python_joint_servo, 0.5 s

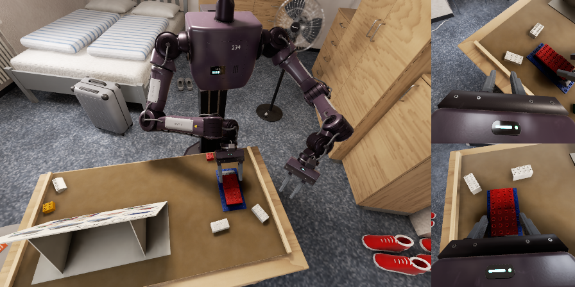R joints 33 23 -52 109 -65 -83 -59, 508 -41 69, 65 -3 -76, -5 -100 0, 71. L joints 47 39 -37 85 -69 -18 -122, 625 140 118, 41 -49 -77, -77 -64 1, 32. Torso joints 732. Base. Camera 888 -215 781, -62 16 -77, 20 98 5
right.servo_j([0.577, 0.403, -0.905, 1.899, -1.128, -1.447, -1.022])
right.gripper.move(0.071)
left.servo_j([0.821, 0.672, -0.648, 1.482, -1.197, -0.312, -2.125])
left.gripper.move(0.032)
torso.move(0.732)
base.move(0.000, 0.000, 0.000)

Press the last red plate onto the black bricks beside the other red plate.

right.servo_j([0.567, 0.391, -0.888, 1.898, -1.140, -1.459, -1.028])
right.gripper.move(0.032)
